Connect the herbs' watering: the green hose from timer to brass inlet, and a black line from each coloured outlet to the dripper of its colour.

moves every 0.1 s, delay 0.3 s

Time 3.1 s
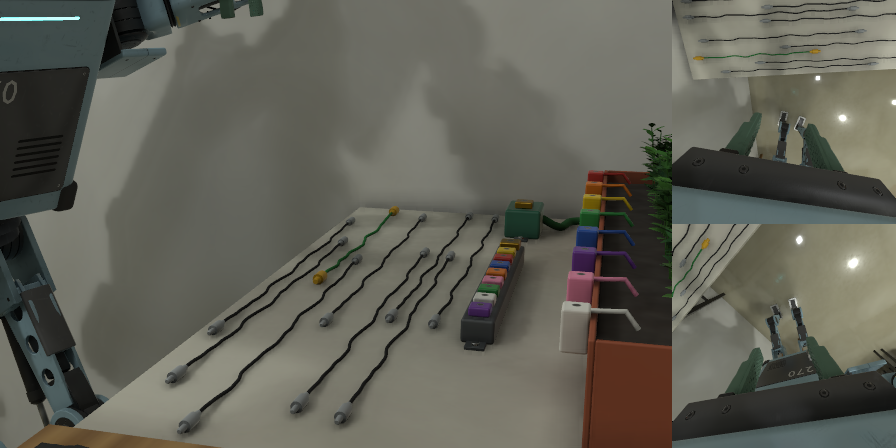C513 R415493576483597519428501431047e370468519 L466503621518598495449505414047e481476692

R500505513525520520500 L526510491493501476500
R501504513525521519500 L525508493495504476500
R503503513524521519500 L524506495498506476500
R506503512522522519500 L522504496501508476500
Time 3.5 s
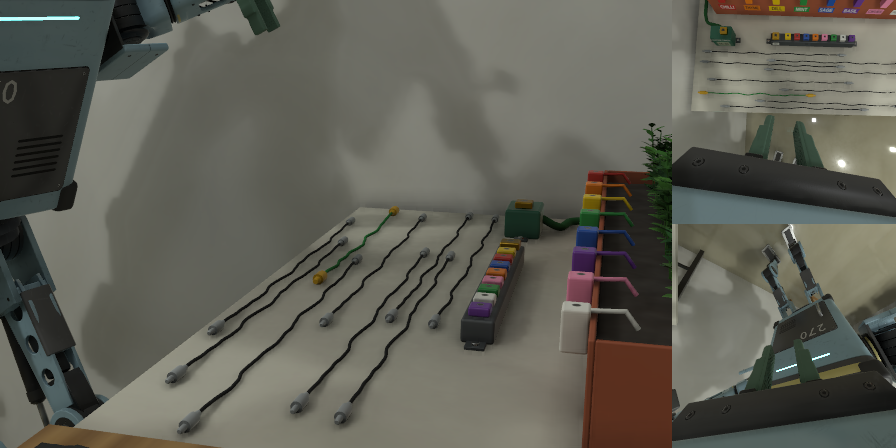C513 R414495582468574559411498455028e368479513 L477508616551585485455511411028e480474694

R510504511521524520500 L521503497504509476500
R513505510520525520500 L519502498507508477500
R516507509518525521500 L517500498510508478500e500498497
R518509508516525522500 L515499497512508479500e499496494
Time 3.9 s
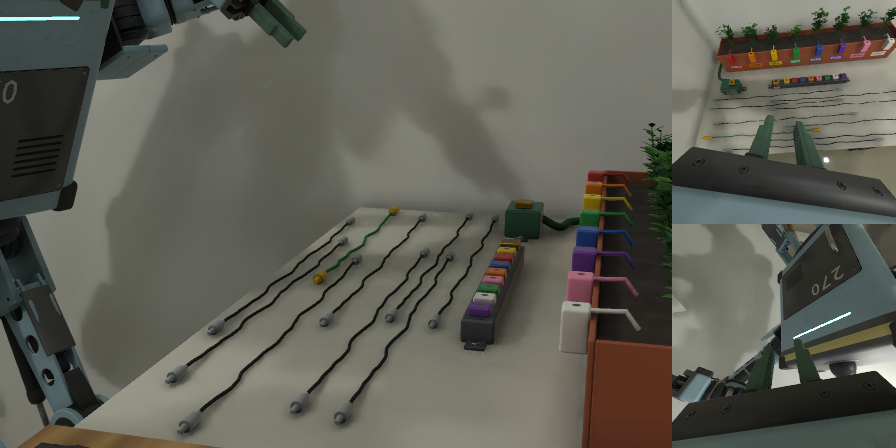C513 R417497587478539589403480484028e362494506 L487511614576562478452529417028e481477695

R520512507515525523500 L514498498514507480500e500497494
R522513506514525523500 L513498499515506481500e500497494
R523514505514526523500 L512498498516506482500e499495493
R522514503514526524500 L511497498517506483500e498493494
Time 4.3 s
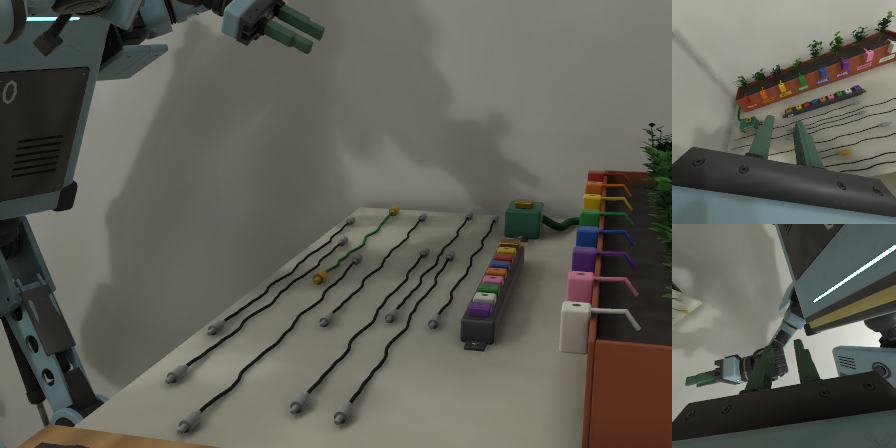C513 R425501591506512599415449511028e353504502 L494511613589539477457558430028e481476693

R521515500515525524500 L511497499519506484500
R520514498515524523500 L510498499520505486500
R518513497515525523500 L510498498521505488500
R516512495516525524500 L510498498522505490500
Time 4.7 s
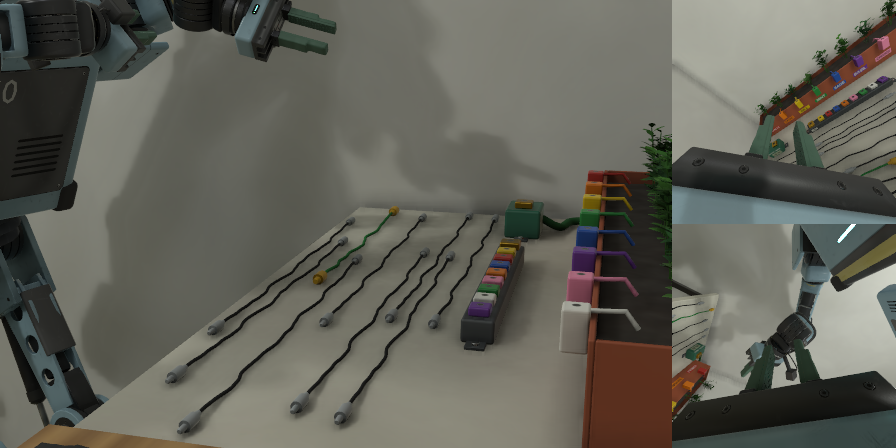C513 R434508592542499591446419524028e347509501 L499510612595520476471583453028e481474690

R515512493516524524500 L509499498523506492500
R514513491514524525500 L509500499524506494500e498498507
R512516490511524526500e510495502 L510502500524505496500e501505511
R510522489507523528500 L510504502524505499500e501507513
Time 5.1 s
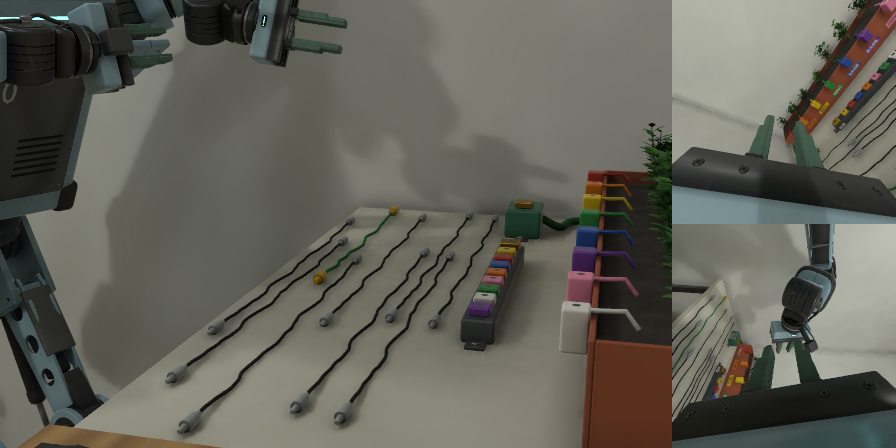C513 R442513590572500569487402514028e344513501 L503509611596513473483598486028e479471690

R507528487503523529500 L509507503525505502500e500505514
R502531485498523529500 L508508506524504504500e500506513
R497535483495522530500 L507511508524503507500e501507513
R493535480492522530500 L506513512523503510500e498502512
